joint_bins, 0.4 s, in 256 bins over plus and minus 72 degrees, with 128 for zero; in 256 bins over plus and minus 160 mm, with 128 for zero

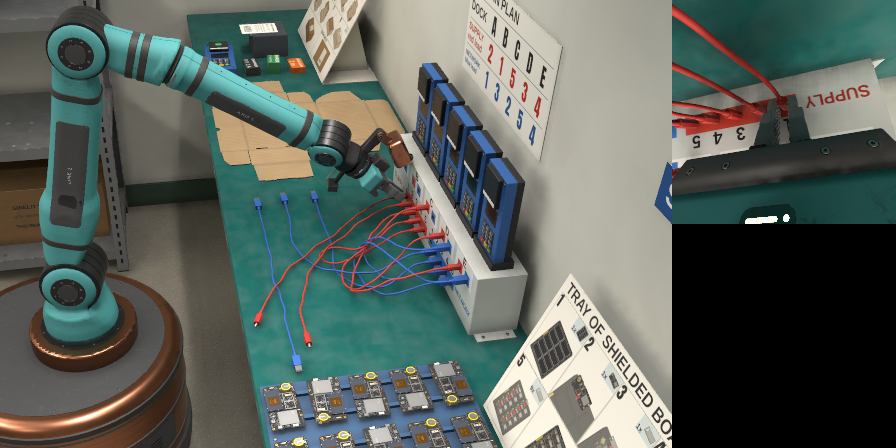R joints 10 5 114 30 15 -35, 820 -99 51, 75 0 -67, -1 100 0, 11. Base. Camera 305 -1656 1098, 19 80 -57, 98 -21 3

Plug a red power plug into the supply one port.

128 128 128 128 128 128 50 128 128 128
